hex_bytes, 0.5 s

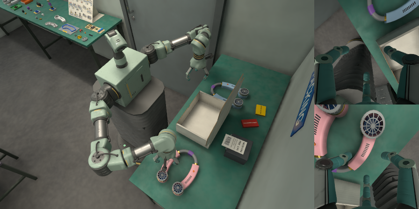R -48 954 337, -6 100 4, -78 -7 62, 80, tips 0 -48 147, 41 24 147, -42 24 147. L 160 848 814, 0 100 0, 81 0 -59, 93, tips 0 55 147, 47 -27 147, -47 -27 147. Base. Camera 1038, -8 81 58, 99 10 0

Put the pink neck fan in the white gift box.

8007D5A3C8008008006F9800800800800800800800800800800800800800800800576800800800800800800800800800800800800
